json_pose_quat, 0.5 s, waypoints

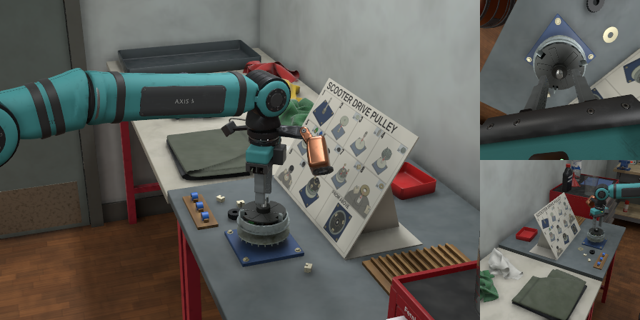R 750 -67 130, 0 0 -100, 80 60 0, 41. Base. Camera -27 -1053 786, 53 74 -42, 81 -59 -1
{"arm": {"position": [0.750, -0.067, 0.130], "rotation": [0.001, -0.450, -0.893, 0.001], "gripper": 0.041}, "base": [0.000, 0.000, 0.000]}

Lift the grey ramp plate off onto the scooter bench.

{"arm": {"position": [0.750, -0.068, 0.103], "rotation": [0.001, -0.450, -0.893, 0.000]}}
